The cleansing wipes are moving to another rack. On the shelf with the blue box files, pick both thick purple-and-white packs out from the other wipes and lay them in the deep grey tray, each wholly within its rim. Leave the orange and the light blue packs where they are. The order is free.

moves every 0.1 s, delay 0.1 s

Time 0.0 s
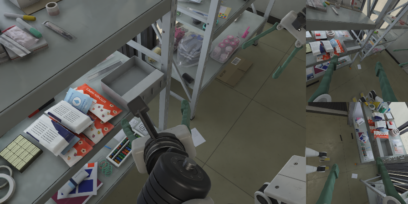C553 R586645402445583488431463562124e676593465 L500616331493556582596480522124e545579199

hold
L494506501500498500500
L484515502501496500500
L474525504502494500500
L465533505502491500500
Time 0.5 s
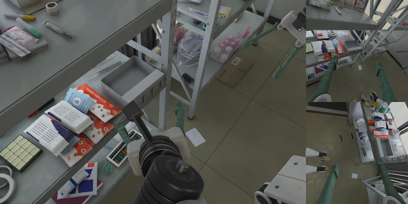C553 R586645402445583488431463562124e676593465 L492623332488555583594479528124e541580200

L461537505502489500500
L460538505502489500500
L460538506502489501500
L459537507502489501500
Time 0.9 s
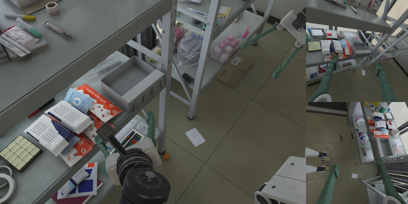C553 R586645402445583488431463562124e676593465 L476638334476553582589479540124e529586203

L458536508502489500500
L458536509502490499500
L458536511502490499500
L459535512502489499500
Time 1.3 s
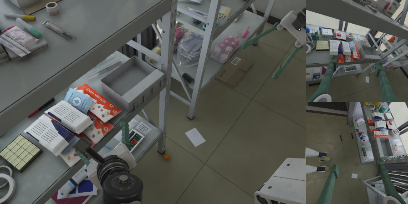C553 R586645402445583488431463562124e676593465 L459654339466550579582476551124e514597208

L458534513502489499500
L458532515502490499500
L458532517502491498500
L457531518502491498500
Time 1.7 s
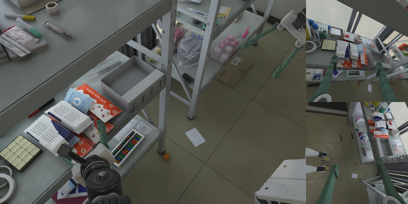C553 R586645402445583488431463562124e676593465 L438670346455549575573471562124e501617216

L457530519502490498500
L458529520502490497500
L458529521502491497500
L458529521502491497500
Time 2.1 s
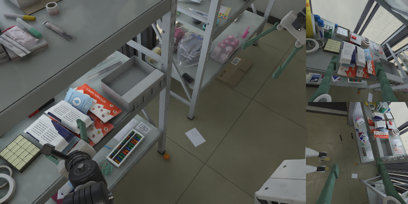C553 R586645402445583488431463562124e676593465 L420683355448550570563466570124e493644230

L460528520501491497500
L462526519501492498500
L469521516502493499500
L478515511501495499500
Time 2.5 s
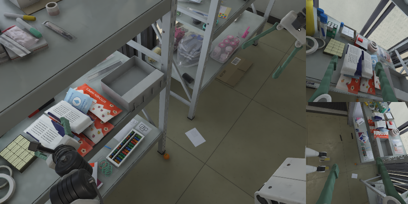C553 R586645402445583488431463562124e676593464 L407693362444551565555463575124e490658246

L487506505501497499500
L495501502
L499500500
hold
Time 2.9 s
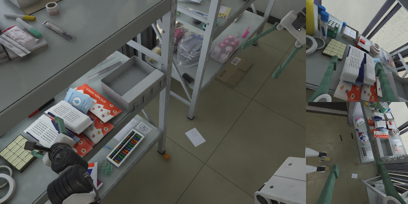C553 R586645402445583488431463562124e676593465 L404695363443551565552462576124e489660249

hold
hold
L490504507501501498500
L480508515502501496500
L475512521502502495500
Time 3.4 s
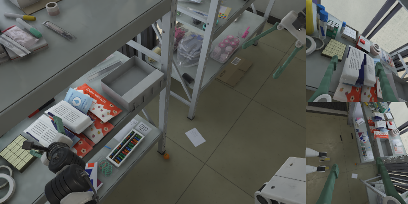C553 R586645402445583488431463562124e676593465 L398697367446552566552459575124e488661255

L473514523502502494500e490496542
L477517521502502493500e491493542
L487523515502502493500e495497536
L497530511501503493497
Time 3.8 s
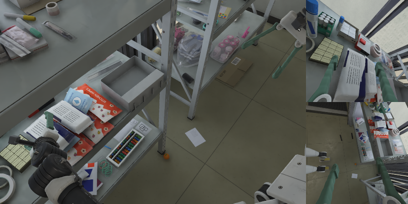C553 R586645403445583488431463562124e676593465 L391705375453554570550452572124e485660273

L502531508499502494500
L504527506496502497493
L503517504492501502500
L503512503489501506497
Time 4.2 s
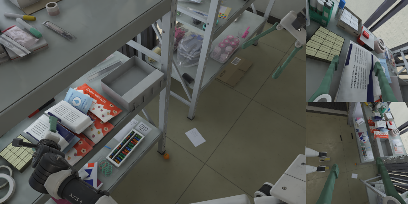C553 R586645402445583488431463562124e676593465 L392716378458560568551454573117e485660281

L503510503487500507500
L502509503487500506500
L502505504491500505500
L501504502494500503500
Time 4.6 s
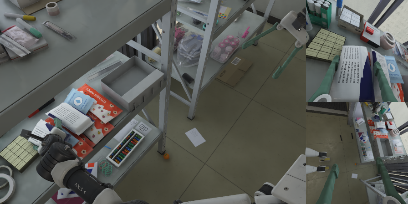C553 R586645402445583488431463562124e676593465 L392720379452566557555472579114e485659284

hold
L501500501500501500497
L501501500500500500500
hold
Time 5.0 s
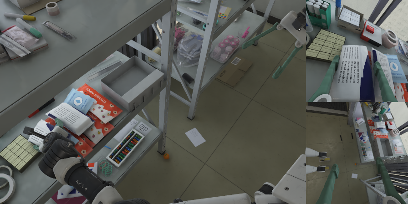C553 R586645402445583488431463562124e676593465 L393720379451567556555474579112e485659284

L500500501500500500500
hold
hold
hold
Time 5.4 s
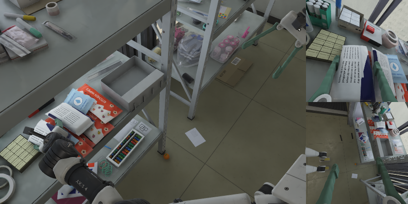C553 R586645402445583488431463562124e676593465 L393720379451567556555474579111e485659284

hold
hold
L498501501497500497496
L495503501495501494493
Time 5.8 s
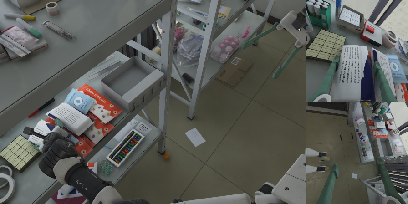C553 R586645402445583488431463562124e676593465 L392721379452569555555475580111e485658286

L494502501495501494500
L496501501495501495500
hold
L500499500499500499500
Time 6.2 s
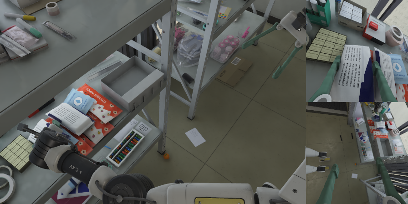C553 R586645403445583488431463562124e676593464 L390721379458575551555476580105e484651298

hold
L499499501500500500460
L499500501500500500460
L500500501500500500460
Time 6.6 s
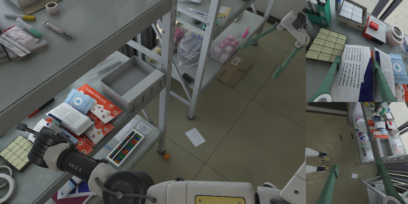C553 R586645402445583488431463562124e676593465 L390721379458575551554476580091e484650299

L501500500500500500490
L501500500500500500490
L500501501500500500490
L500501501500500500490
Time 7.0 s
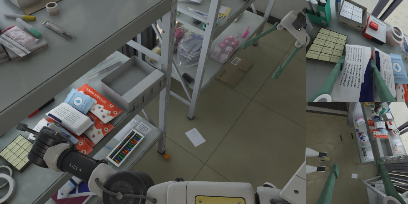C553 R586645402445583488431463562124e676593465 L390721379458575551554476580086e484651299

L500500501500500500490
L500500500500500500490
L500500501500500500490
L500500501500500500490
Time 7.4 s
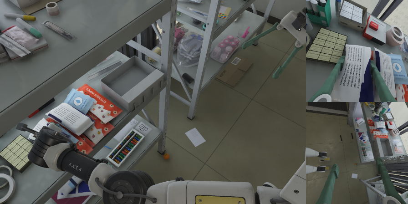C553 R586645402445583488431463562124e676593465 L390721379458575551554476580071e484650299

L500500501500500500490
L500500500500500500490
L501501500500500500490
L501501500500500500490
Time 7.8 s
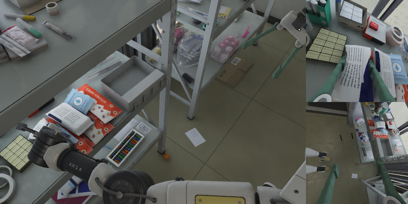C553 R586645402445583488431463562124e676593465 L390721379458575551554476580063e484651298

L500500501500500500490
L500500501500500500490
hold
hold
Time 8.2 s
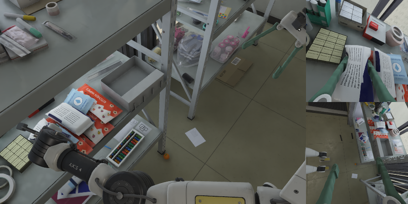C553 R586645402445583488431463562124e676593465 L391721379458575551554476580055e484651298

L499500500
L499498500501500502494
L500497501502499503500
L500496500502499504500
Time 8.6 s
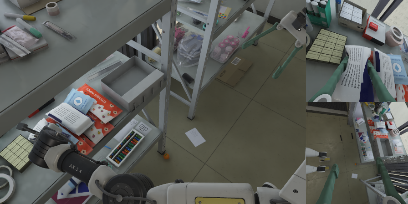C553 R586645402445583488431463562124e676593465 L390720379456574551554476581053e484653295

L499491500500500505500
L499485501499500508500
L499477501497500511500
L499470500496500512500
